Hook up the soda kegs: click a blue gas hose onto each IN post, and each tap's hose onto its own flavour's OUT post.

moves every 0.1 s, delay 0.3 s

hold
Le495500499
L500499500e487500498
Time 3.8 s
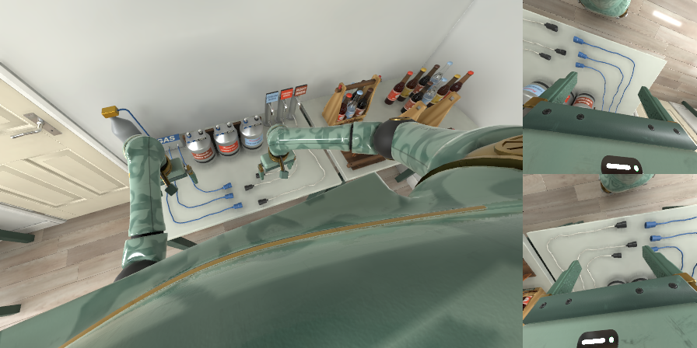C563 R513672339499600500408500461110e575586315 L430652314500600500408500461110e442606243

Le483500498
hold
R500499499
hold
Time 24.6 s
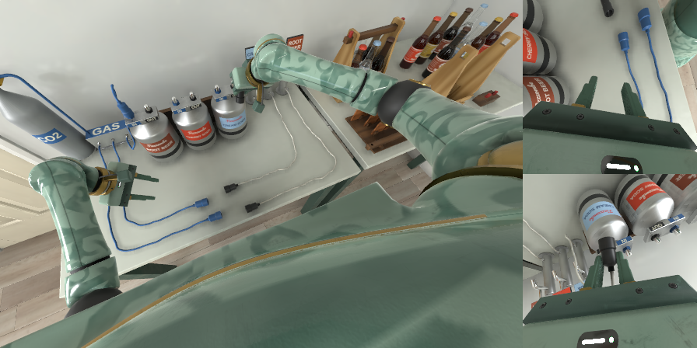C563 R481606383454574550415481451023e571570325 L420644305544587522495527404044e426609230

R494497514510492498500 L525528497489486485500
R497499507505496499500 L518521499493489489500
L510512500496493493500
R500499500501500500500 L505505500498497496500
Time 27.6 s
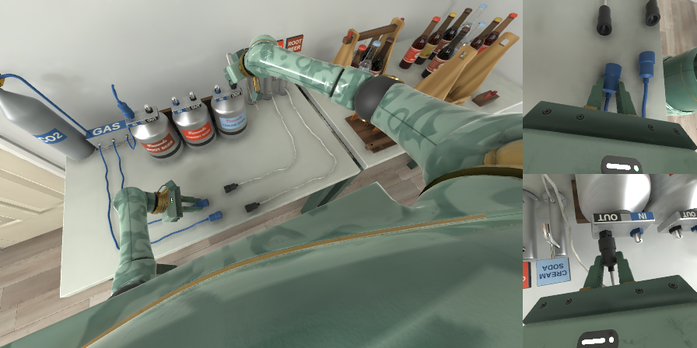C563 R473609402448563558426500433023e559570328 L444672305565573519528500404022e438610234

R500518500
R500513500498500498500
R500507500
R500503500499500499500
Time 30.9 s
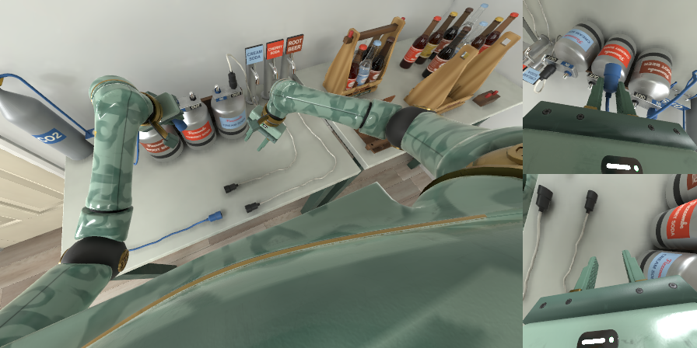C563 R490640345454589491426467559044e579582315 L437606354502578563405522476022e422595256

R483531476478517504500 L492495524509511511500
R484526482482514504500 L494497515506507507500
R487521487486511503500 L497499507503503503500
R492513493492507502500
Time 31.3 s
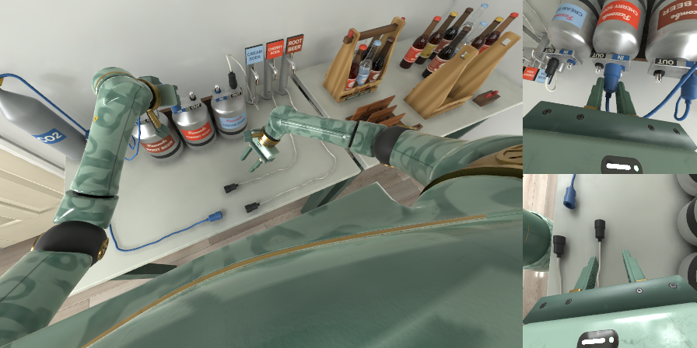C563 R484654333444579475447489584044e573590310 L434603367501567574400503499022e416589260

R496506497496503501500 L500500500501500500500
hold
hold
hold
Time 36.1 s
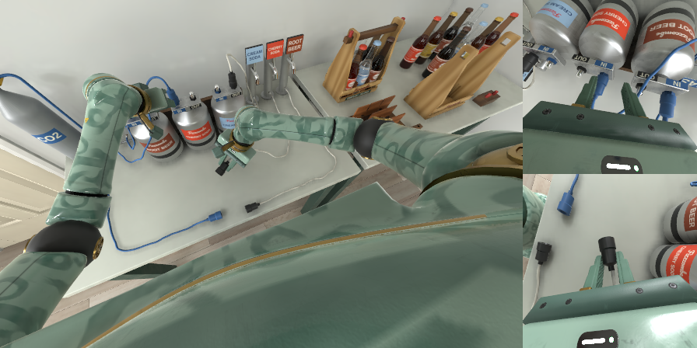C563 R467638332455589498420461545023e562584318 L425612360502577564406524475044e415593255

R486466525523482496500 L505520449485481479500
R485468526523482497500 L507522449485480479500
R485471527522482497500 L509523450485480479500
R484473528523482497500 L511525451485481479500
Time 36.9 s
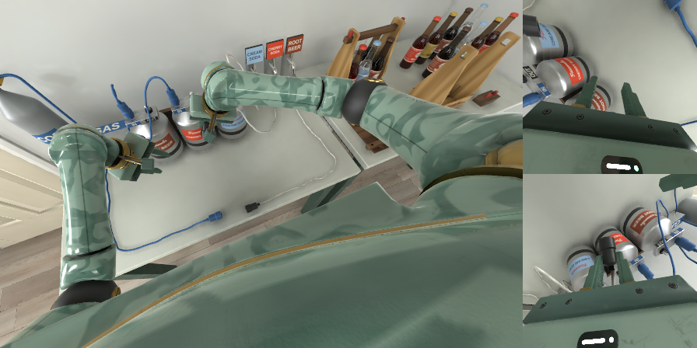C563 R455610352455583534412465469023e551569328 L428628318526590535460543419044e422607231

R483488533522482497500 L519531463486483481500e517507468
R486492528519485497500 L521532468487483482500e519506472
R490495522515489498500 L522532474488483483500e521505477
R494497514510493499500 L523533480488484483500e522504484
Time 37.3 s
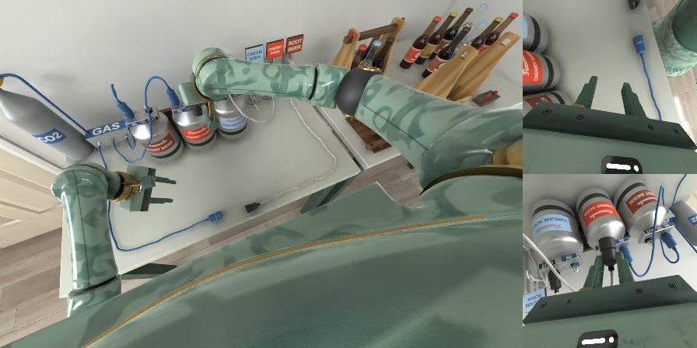C563 R447603366449571548422485439023e547565329 L434640300543587526495531405044e428611217

R497499507505496500500 L522531487489486485500
R499500502 L518524493492489489500
L513517497494492492500
L507510500497496495500
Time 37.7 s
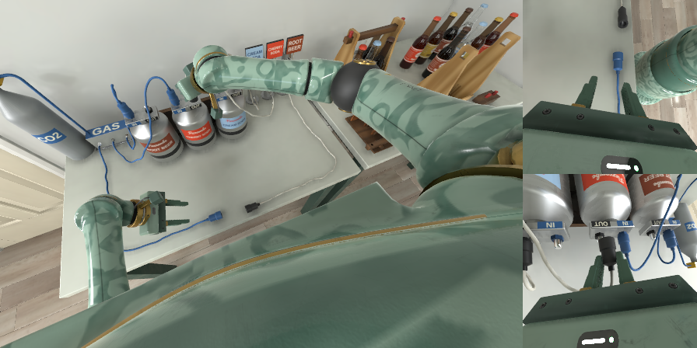C563 R444601375443563553432500427023e545564330 L443654290558578523524511403044e437613210

L504505500499498498500
L501502500
hold
L500500500500500500500
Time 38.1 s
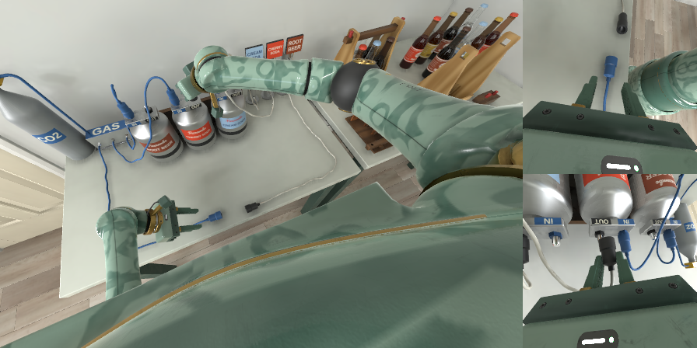C563 R443601375443563553432500427023e545564329 L448661289564573523534500406044e439613210

hold
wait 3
R498500504 L503502500
R496500509 L506505501
R493500515 L510511503
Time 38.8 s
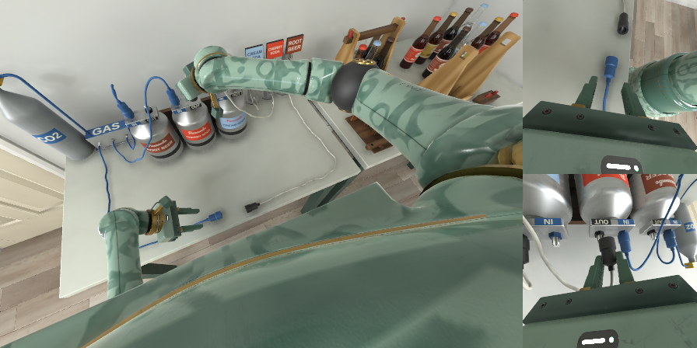C563 R443601375443563553432500427023e545564329 L449661289564573523534500406044e440613210

R492501520 L513515505
R492502520 L515516505
R493503517 L514515504
R495505510e490496499 L511513503
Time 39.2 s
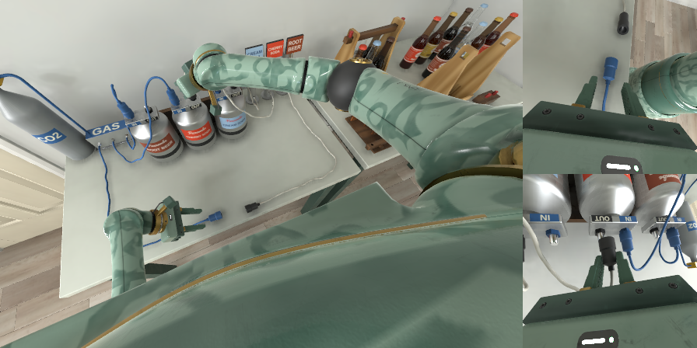C563 R441602380443563553432500427023e541563329 L452664290564573523534500406044e442613211

R498507504 L508510502
R500509501 L505506502
R501510499 L503503501
R501508499 L501501500
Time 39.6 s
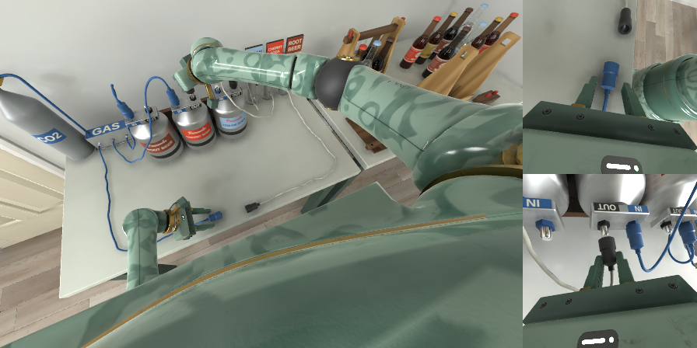C563 R438604386443563553432500427023e536561329 L457670292564573523534500406044e445613213

R500506500
R500504500
hold
hold
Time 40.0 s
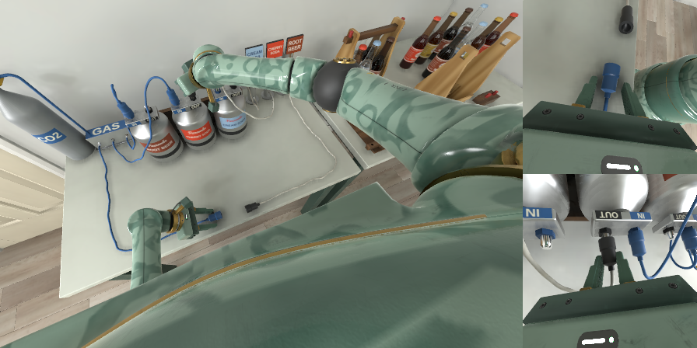C563 R438607386443562553432500427023e536563328 L458672292564573523534500406044e445613214

R500507500 L501501500500499500460
R500511500 L501501500500499500460
R500515500499500499500 L501501500500500500460
R499519500498500498500 L500501501500500500490
R499522500 L500501501500500500490
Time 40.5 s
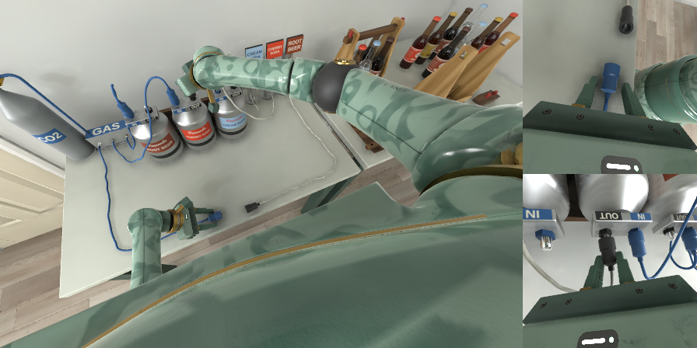C563 R438608386442562553432500427023e536564328 L458672292564573524535500406027e445613214

R499523501498500497500 L499501501499500499490
R500520500497500497500
R500519500 L499501502500500500500
R500513500498500498500
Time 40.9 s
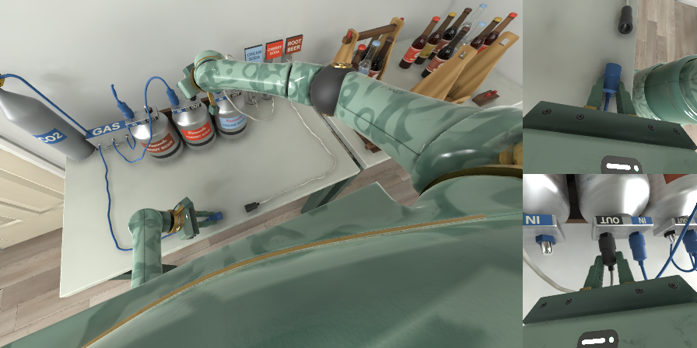C563 R438609387442561554432500427023e534565328 L458672293564573524534501406022e445613215

R500508500
R500503500
R500500500499500499500
R500499500
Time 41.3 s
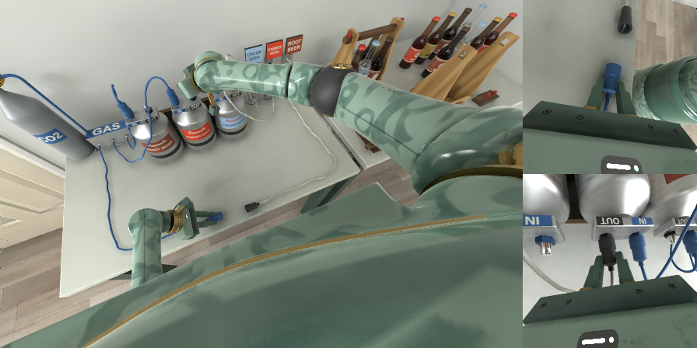C563 R438609386442561554432500427023e535565328 L458672292564573523534500406022e445613214

hold
hold
R500499500499500499504 L500494501501502502500
R500500500499500499514 L500486503504505505500e503499499
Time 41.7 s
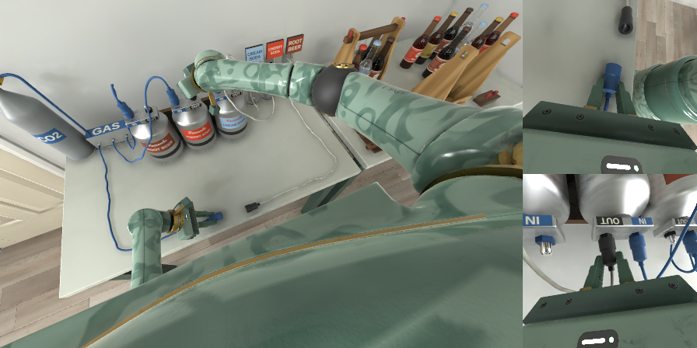C563 R438609386442562553432500427023e536564328 L458671292564573523534500406022e445613213

R500500499 L501473506507510509500e503499499
R502501497499501500500 L502462509509514512500
R510499493496503501500 L503456514510517514500
R518498489492506502507 L505455519511518514500
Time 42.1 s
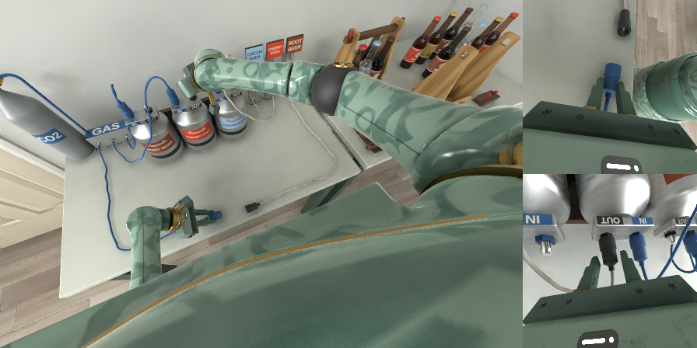C563 R438609386443563553432500426037e535564327 L458666293561576523527507404022e446613213

R530499486487511502500 L507457523512518515500
R540501484482514503500e535500505 L508458527512518515500e497497528
R547503484480516503500 L508460530512517515500
R550507484478517503500 L509462532512517515500
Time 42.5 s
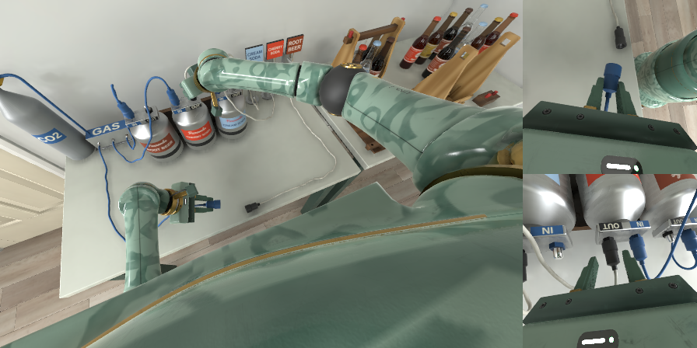C563 R446609382446567551426491433044e543565328 L460647301549584522499526403022e443613218

R549510481478517503500 L508464534512517515500
R547511478478517503500 L509465536512518515500
R545514475477517503500 L509467537512518515500
R544515473477517504500 L509469538512517515500
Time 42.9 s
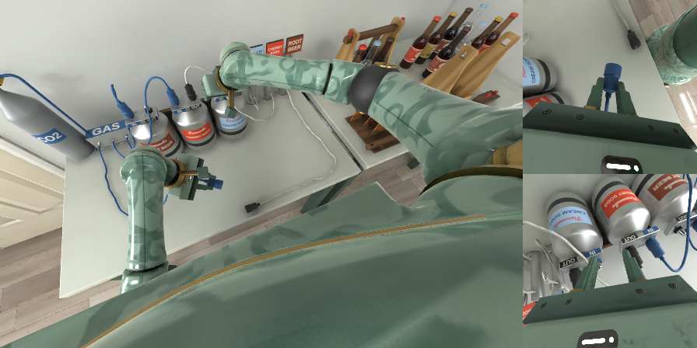C563 R465611375453579541414470459044e560566329 L463631314536589527468539414022e442610233

R542517470478517504500 L509469540512517515500
R540519468478518503500 L509469542512518516500
R538521466477518503500e534498488 L508470546513519516500
R536522465477517503500 L507471548514520517500
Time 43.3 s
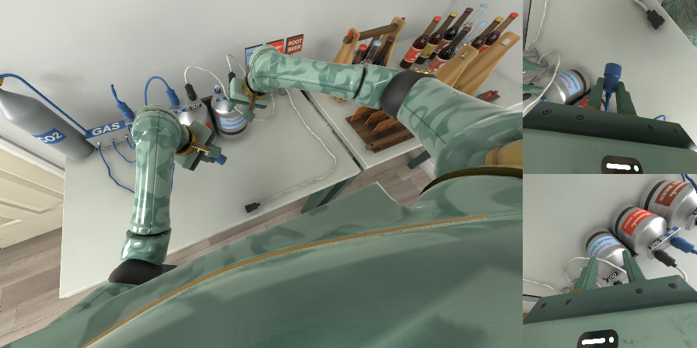C563 R484617364457586525410457492044e576567325 L467618331523591535439542433022e440602250

R533523463478517503500 L506473549515520517500
R530525461478517503500 L505475550515519516500
R526527460477517504500 L503477551514520516500
R522528459477517504500 L501479552514520517500
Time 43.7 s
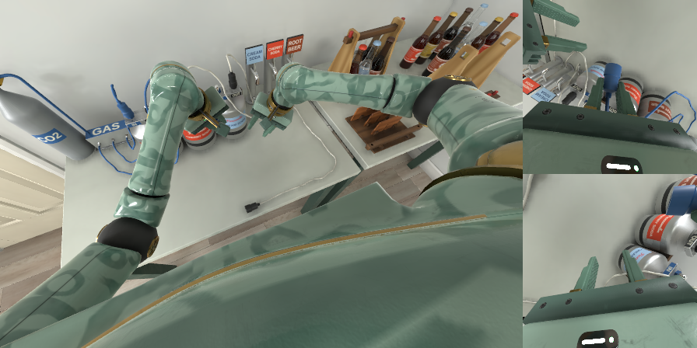C563 R499627349457590508415456529044e590567320 L471606351513588547414533462022e438590266

R517531459478517503500 L498483550514519516500
R511532458479517503500 L496487545513517514500
R502533459478517504500 L494491535511514511500
R495534461479517504500 L494495525508510508500
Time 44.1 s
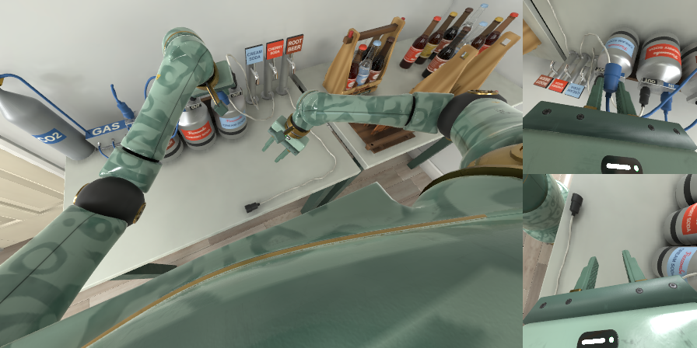C563 R508639332452587490428467561044e599569312 L471598372507580560401514493022e436575277

R488533466480516503500 L495498515505506505500
R484529472482514502500 L497499507502503503500
R484521481486511502500 L499499502501501501500
R487514488491507502500
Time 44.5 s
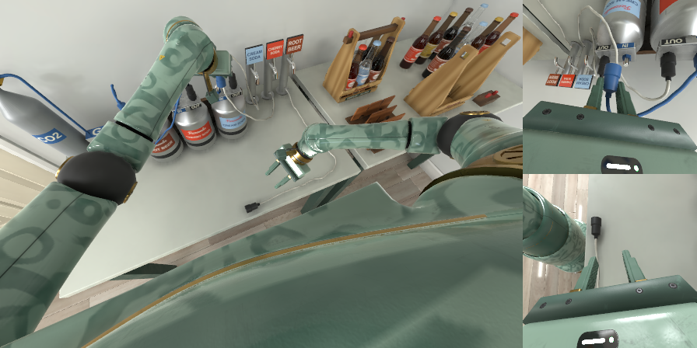C563 R506653316443579477448487584044e599577306 L469596384507573567400501510022e437567281

R491508493495504501500
R495504497497502500500
R498501499499501500500
hold
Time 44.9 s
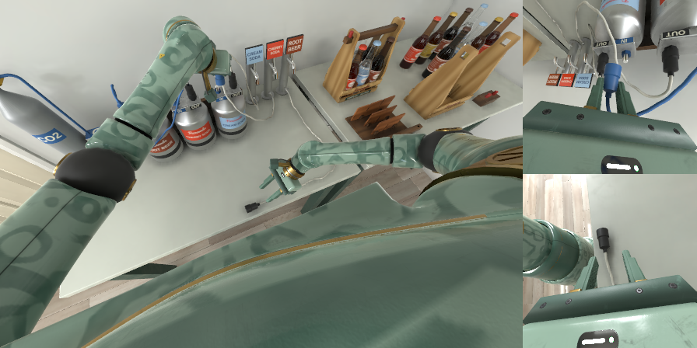C563 R501660310438574472458499591044e594584304 L469596385507573568401500511022e437567281

hold
hold
R498502498 L498498507503500500500
R495506495 L494497515505500500500
R491511490500501500500 L491496523507501499500
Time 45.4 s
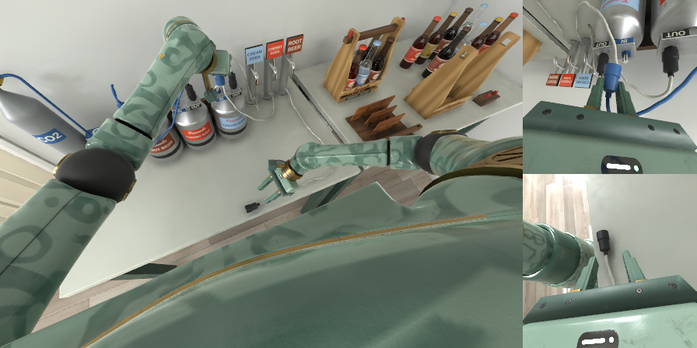C563 R500661310438573472459500591044e594584304 L469596385507573568401500511022e437567281

R488513488 L489497528507501499500
R489514489 L490503525505500500500
R490512491 L498511516501501500500
R493509493 L495506510501500500500e531465507
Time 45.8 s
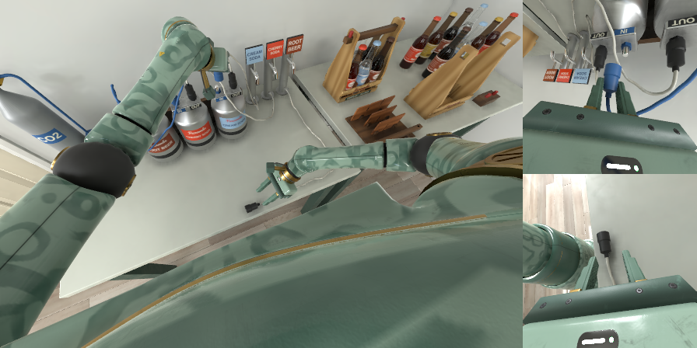C563 R497664307438573472460500592044e590587303 L466595392509568573401501511022e440561284

R497505497 L493498505e518477504
R499501499 L495497501501499501500e506492501
hold
hold
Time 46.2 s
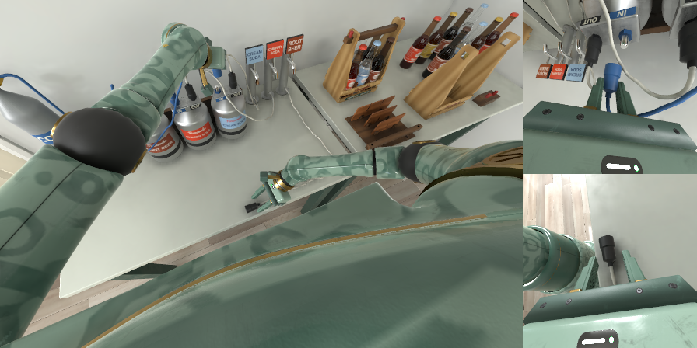C563 R494669304438573472460500592044e587590302 L463598399509566575401500512022e450548287

hold
L500496500e493505500
L499494500e489508499
L500492499e488507499
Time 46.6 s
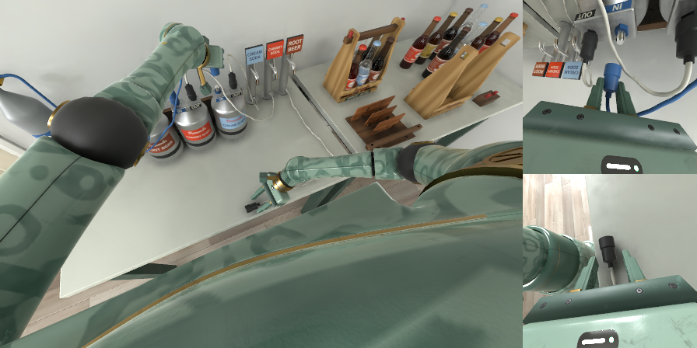C563 R494669304438573473460500592044e587590302 L463597399508565575401500511022e451548287

L501488499
L502487497
L502489494
L503492491
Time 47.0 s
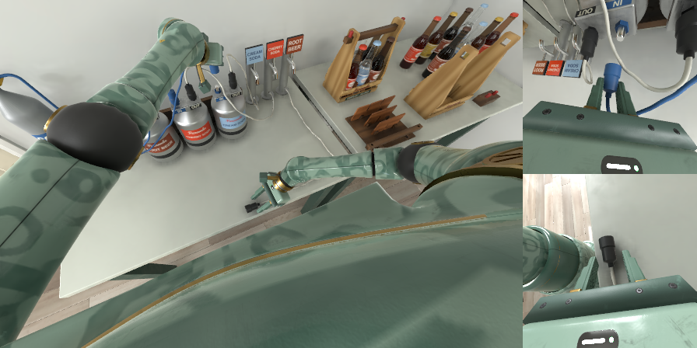C563 R494669304438573473460500592044e587590302 L463595399508565575401500511022e446551287

L504496490
L504497492
L503499494500500500500
Le495500499
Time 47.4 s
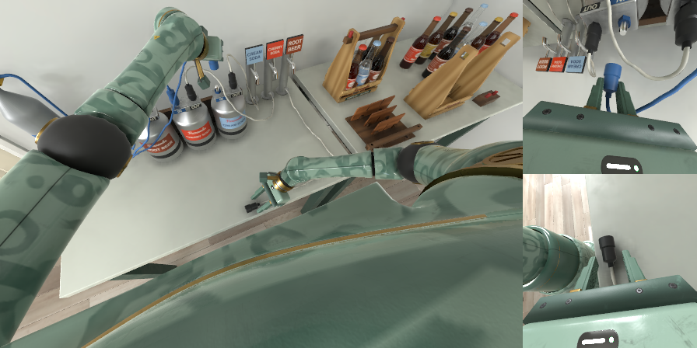C563 R494669304438573473460500592044e587590302 L464591397508565575401500511022e439557285

L500500499
hold
hold
hold
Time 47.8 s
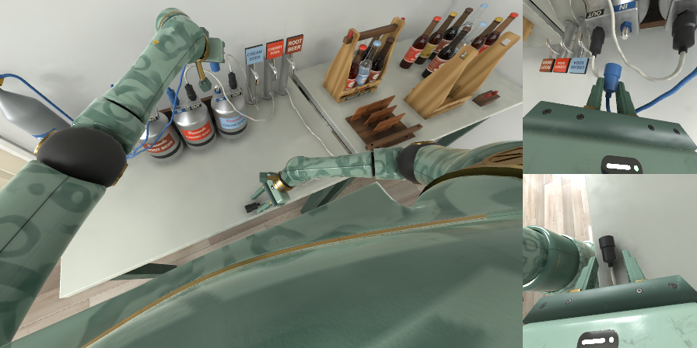C563 R494669304438573473460500592044e587590302 L465591395508565575401500511022e437558285

R500499500 L500498499
Re502502501 Le498503501
R500499500e504504503 Le497506502
Re506506504 L501498500e496509503
Re507507505 Le495511503
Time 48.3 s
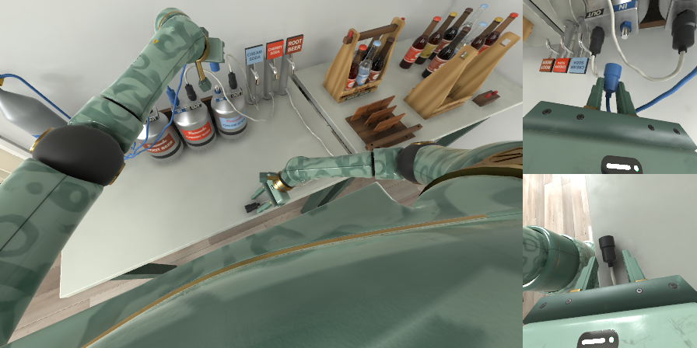C563 R494669304438573473460500592044e587591302 L465590395508565575401500511022e437558285

Re507509506 Le494514504
Re508510507 Le494515505
Re508511507 Le494516505
Re508512507 Le494516506
